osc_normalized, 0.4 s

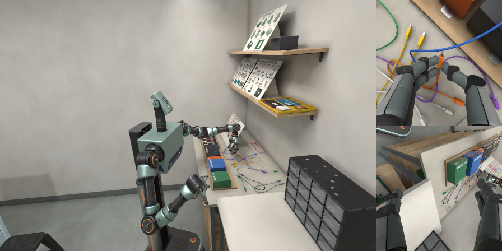R 363 -127 1031, 1 71 -71, -23 69 69, 126, tips 0 -75 146, 12 74 147, -12 74 147. L 421 583 900, -10 -32 -94, -89 46 -6, 2, tips 0 11 145, 12 -8 147, -12 -8 146. Base. Camera 637 -1033 1800, -34 87 -35, 94 33 -8

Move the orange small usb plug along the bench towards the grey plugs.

[0.000, 0.000, 0.000, 0.000, 0.000, 0.000, -1.00, 0.000, 0.000, 0.000, 0.000, 0.000, 0.000, 0.000, 0.000, 0.000, 0.096, -0.186, -0.007, 0.125, 0.085, 0.430, 1.00, 0.000, 0.000, 0.000, 0.000, 0.000, 0.000, 0.000, 0.000, 0.000, 0.000, 0.000, 0.000]
